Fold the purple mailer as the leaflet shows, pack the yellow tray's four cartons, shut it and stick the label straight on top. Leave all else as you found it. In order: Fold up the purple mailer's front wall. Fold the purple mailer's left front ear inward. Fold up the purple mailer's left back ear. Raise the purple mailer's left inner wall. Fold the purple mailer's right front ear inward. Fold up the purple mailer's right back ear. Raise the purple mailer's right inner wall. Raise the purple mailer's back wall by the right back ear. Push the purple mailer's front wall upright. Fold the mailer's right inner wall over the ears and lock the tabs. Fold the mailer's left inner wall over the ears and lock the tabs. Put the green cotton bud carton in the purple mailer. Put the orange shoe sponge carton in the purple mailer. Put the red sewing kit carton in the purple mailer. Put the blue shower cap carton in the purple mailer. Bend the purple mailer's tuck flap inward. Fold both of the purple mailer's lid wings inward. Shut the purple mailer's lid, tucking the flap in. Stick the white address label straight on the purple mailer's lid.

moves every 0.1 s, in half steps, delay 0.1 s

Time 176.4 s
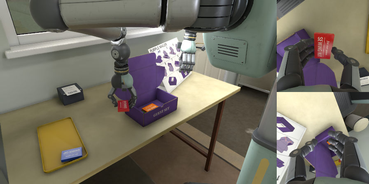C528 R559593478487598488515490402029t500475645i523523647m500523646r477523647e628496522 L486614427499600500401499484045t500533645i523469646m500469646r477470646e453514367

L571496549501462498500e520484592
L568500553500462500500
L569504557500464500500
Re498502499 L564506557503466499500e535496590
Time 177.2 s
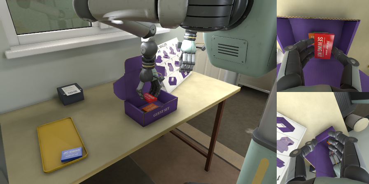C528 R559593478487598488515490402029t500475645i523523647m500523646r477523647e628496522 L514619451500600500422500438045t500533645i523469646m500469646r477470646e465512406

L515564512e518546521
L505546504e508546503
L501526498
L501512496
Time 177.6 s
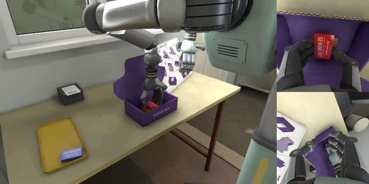C528 R559593478487598488515490402029t500475645i523523647m500523646r477523647e628496522 L516632454500600499423499436045t500533645i523469646m500469646r477470646e469523411

hold
L501500498
hold
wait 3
L499498497
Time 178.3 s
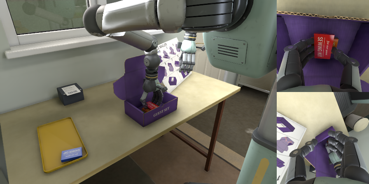C528 R559593478487598488515490402029t500475645i523523647m500523646r477523647e628496522 L516633454500600500423500436045t500533645i523469646m500469646r477470646e469525411

hold
L499500497
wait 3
Lt500497499i500501500m500501500r500502500
Lt500499500i500500501m500501500r500501500
Lt500501500i500499500m500499500r500499500
Lr500499500
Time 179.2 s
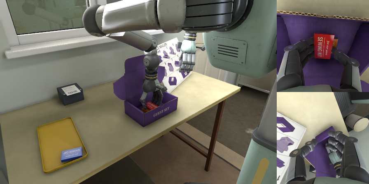C528 R559593478487598488515490402029t500475645i523523647m500523646r477523647e628496522 L516633454500600500423500436046t500533645i523469647m500469646r477469647e469525410

Lt500501500i500498500m500498500r500498500
Lt500501500i500498500
Lt500505500i500494500m500495500r500494500
Lt500505500i500493500m500495500r500493500
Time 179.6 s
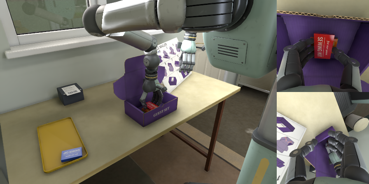C528 R559593478487598488515490402029t500475645i523523647m500523646r477523647e628496522 L516633454500600500423500436049t500535645i523468646m500468646r477468647e469525410

Li500493500r500493500
Lt500502500i500495500r500495500
L501490498i500496500r500499500
L501474498i500501500r500501500
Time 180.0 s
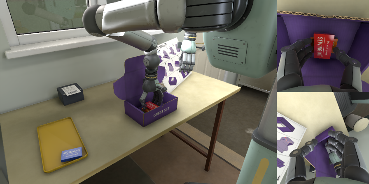C528 R559593478487598488515490402029t500475645i523523647m500523646r477523647e628496522 L516633454500600500423500436057t500539645i523461646m500464646r477461647e469525410

L496450494r500502500
L490428488500498500500i500503500
L478428473500494500500
L459442455500488500500e466454447
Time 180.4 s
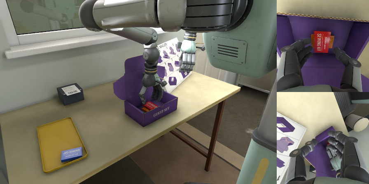C528 R559593478487598488515490402029t500475645i523523647m500523646r477523647e628496522 L515623453500600500423500436058t500539645i523461646m500463646r477462647e467519408

L445464440500480500500e466450435
L438480431500472500500e462462418
L434490425500470500500e464480406
L434494425500468500500
